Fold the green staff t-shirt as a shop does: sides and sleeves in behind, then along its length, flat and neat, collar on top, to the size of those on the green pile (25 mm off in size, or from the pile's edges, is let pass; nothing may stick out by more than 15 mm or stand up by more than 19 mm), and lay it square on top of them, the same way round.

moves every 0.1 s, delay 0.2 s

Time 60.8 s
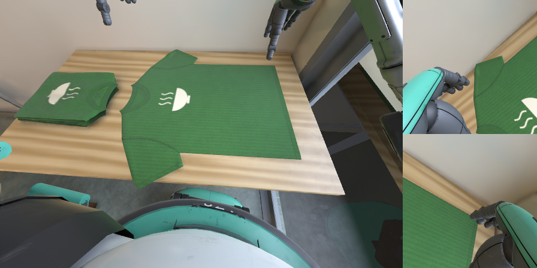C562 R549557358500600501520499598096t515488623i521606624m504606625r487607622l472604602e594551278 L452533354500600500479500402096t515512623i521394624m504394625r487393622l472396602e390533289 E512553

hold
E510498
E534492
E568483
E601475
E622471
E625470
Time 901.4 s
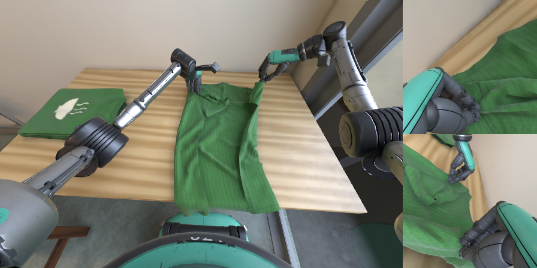C555 R565583380479597514408476531000t515538625i522551626m504549626r488547622l472549610e585554289 L495603385504600501485501401000t515459625i521448626m504452626r488453622l472451609e439569293 E503546

L492503501500497500500
L494502501
L496501501500499500500
hold
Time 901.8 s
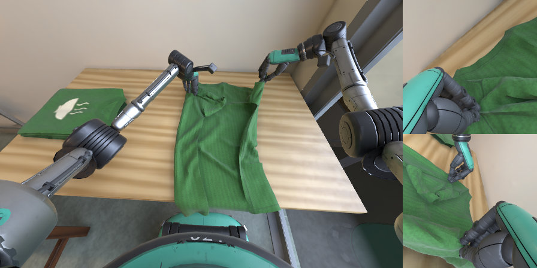C555 R565583380479597514408476531000t515538625i522551626m504549626r488547622l472549610e585554289 L492604385504600501488501401000t515459625i521448626m504452626r488453622l472451609e437570292 E503546

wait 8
L500501500t505464480i498521490m501509494r499497501l499497500
L500503500t501488493i499502497m500492499r499488501l497488502
L500505499t499516500i500482500m499480500r499476502l498476501
L500504499t499526501i500478499m498476501r499476501l501477500
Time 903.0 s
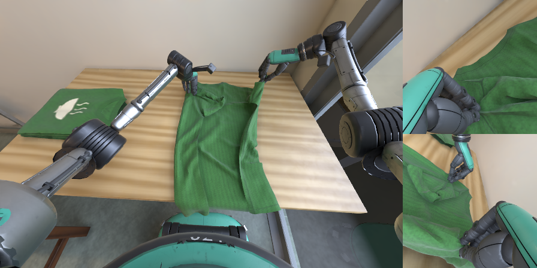C555 R565583380479597514408476531000t515538625i522551626m504549626r488547622l472549610e585554289 L492605386504600501489501401000t516458624i521448626m506451626r487452622l472449609e437570292 E503546

L500502500t499530501i500477499m498482499r501485499
L500501500t500515500i500489499m499489499r501491498l502492499
Lt500504500i500497500l501496499
Lt500499500
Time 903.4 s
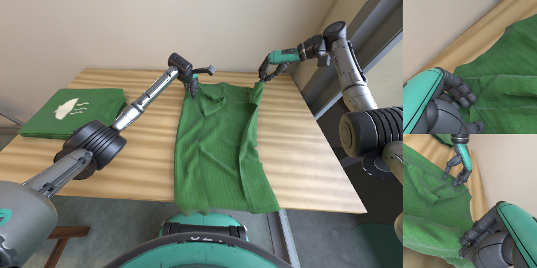C555 R565583380479597514408476531000t515538625i522551626m504549626r488547622l472549610e585554289 L492606386504600501489501401042t515482624i521424625m504427626r487427623l472425610e437570292 E503546

hold
Lt500499500
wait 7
L500496500500501500500t500505500i500495500m500495500r500494500l500495500
L500492500500502500500t500508500i500492500m500492500r500492500l500492500
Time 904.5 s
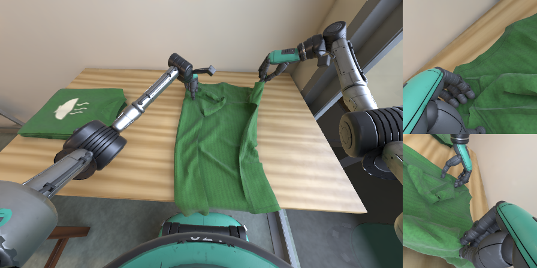C555 R565583380479597514408476531000t515538625i522551626m504549626r488547622l472549610e585554289 L492606386504600501489501401044t515483624i521424625m504423625r487423622l473422609e437570292 E503546

L500489499501504500500
L501489499501505500500
L502489498500507500500l500499500
L503488498500508500500
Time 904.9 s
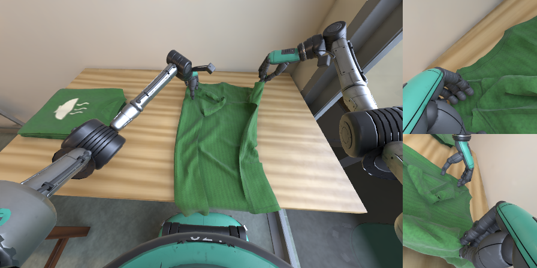C555 R565583380479597514408476531000t515538625i522551626m504549626r488547622l472549610e585554289 L492603385503600502484502401059t515490624i521416625m503416625r487416622l472414609e436570292 E503546

L503491498500509500500
L503495498500509500500
L505498497499511500500e496496502
L507499495499512500500
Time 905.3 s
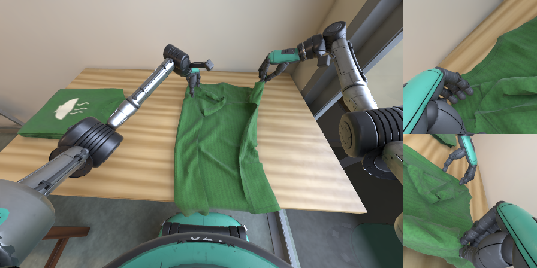C555 R565583380479597514408476531000t515538625i522551626m504549626r488547622l472549610e585554289 L493599385504600501472502404060t515491624i521416625m503416625r487415622l472413609e435568293 E503546

L509499494499514500500
L510499494500515500500
L512499493500515500500
L512500493499515500500
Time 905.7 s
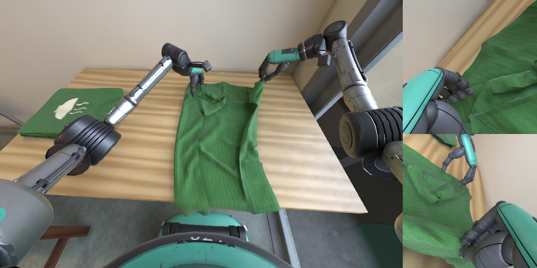C555 R565583380479597514408476531000t515538625i522551626m504549626r488547622l472549610e585554289 L497599382503600500454501411060t515491624i521416625m503416625r487415622l472413609e435567294 E503546

L512500493499514500500
L511500493499513500500
L511499493500512500500
L509499495500510500500
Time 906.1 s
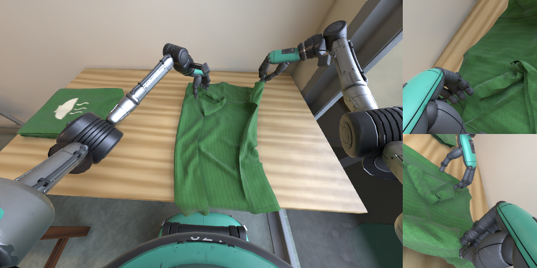C555 R565583380479597514408476531000t515538625i522551626m504549626r488547622l472549610e585554289 L502599379503600498437500422060t515491624i521416625m503416625r487415622l472413609e437566294 E503546

L506499497500506500500
hold
hold
hold
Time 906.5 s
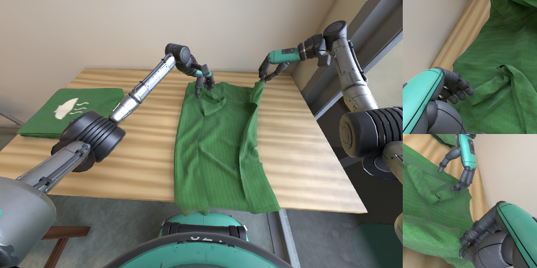C555 R565583380479597514408476531000t515538625i522551626m504549626r488547622l472549610e585554289 L504599378502600498430500429060t515491624i521416625m503416625r487415622l472413609e438566295 E503546

L500502499500502500500t500497500i500501500m501501500r500503500l500503500
L501504498500504500500t500489500i500505500m501503500
L502505498500505500500t500497500i500501500m500501500
L503505498500505500500t501489499i500506500m500504500
L503505497500505500500t500504500i500499500m500501500
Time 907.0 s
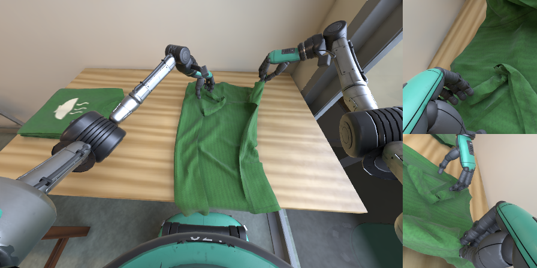C555 R565583380479597514408476531000t515538625i522551626m504549626r488547622l472549610e585554289 L505600378502600498427500432051t515484625i521419625m504417625r487418622l472416609e438566295 E503546

L503506496500506500500t500504500i500499500
L504506496500506500500i500498500
L504505496500505500500
L505504495500504499500
